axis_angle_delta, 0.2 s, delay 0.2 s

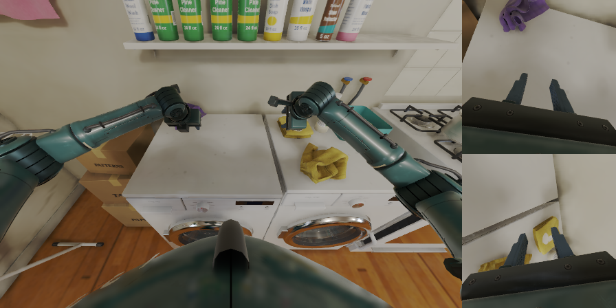R 615 -203 1042, 71 1 -70, 70 -1 71, 45. L 617 158 1005, 61 0 -79, -1 -100 0, 43. Base. Head 0 45. Camera 111 1 1358, 71 0 -71, 0 -100 0

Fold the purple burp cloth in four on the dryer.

right position: -0.1 -0.1 0.0; rotation: 0.82 -0.51 0.26 0.1
left position: -0.1 -0.1 0.1; rotation: 0.79 -0.59 0.17 0.1
base: 0.5 1.2 0.0
